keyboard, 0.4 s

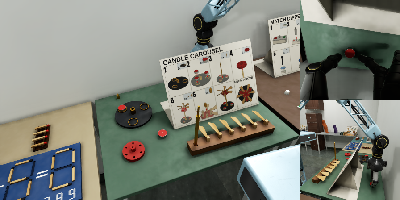R 219 599 906, 0 100 0, -93 0 -37, 49, tips 0 -37 176, 30 124 157, 0 35 178, -30 124 157. Camera 653, -6 64 76, 100 10 0

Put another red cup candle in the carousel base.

> f23 x17 thumb 0 9 0 middle 0 -7 0
